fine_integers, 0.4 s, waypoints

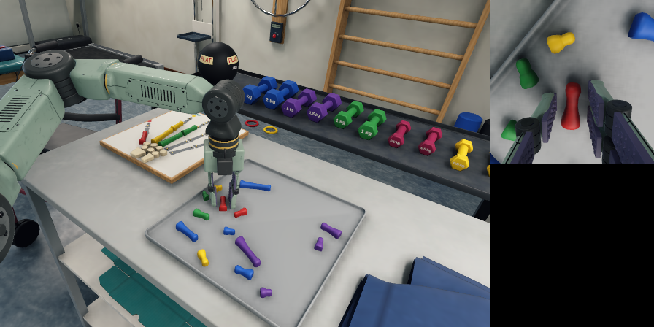R 660 -112 24, 0 0 -100, 69 -72 0, 30. Base. Camera 212 -480 511, 68 47 -55, 59 -80 5
65971,-11213,2439,29115,11739,15,2974,0,0,0

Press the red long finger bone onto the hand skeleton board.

65965,-11213,2490,29175,11702,59,0,-39,-45,1
